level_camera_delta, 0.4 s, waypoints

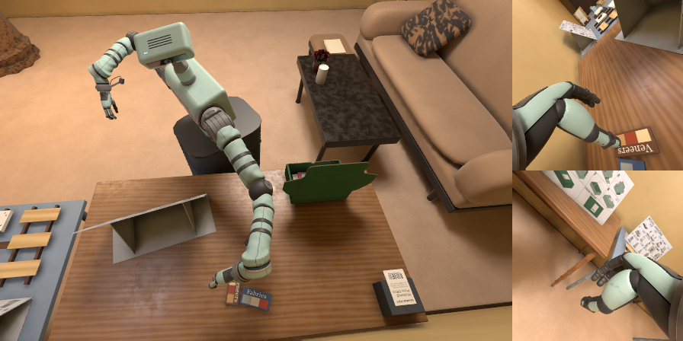R -697 856 883, 1 100 0, 2 0 -100, 30, tips 13 18 105, 18 60 105, 3 61 105. L -84 866 122, -1 100 0, 95 1 31, 65, tips 13 -3 106, 18 -79 107, 4 -82 105. Base. Camera 1769, 1 84 54, 100 -2 0

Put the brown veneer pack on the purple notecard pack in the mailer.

R500500500500500500499t500500499i500500500m500500500 L518559507501545499510t500507499i500496499m500499499 B500500500
